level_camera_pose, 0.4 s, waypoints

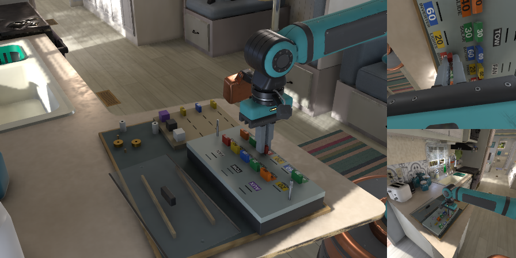R 148 530 802, 0 100 0, -88 0 -47, 7. Camera 608, -1 51 86, 100 3 0
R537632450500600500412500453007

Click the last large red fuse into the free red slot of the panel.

R537636450500600500412500453000
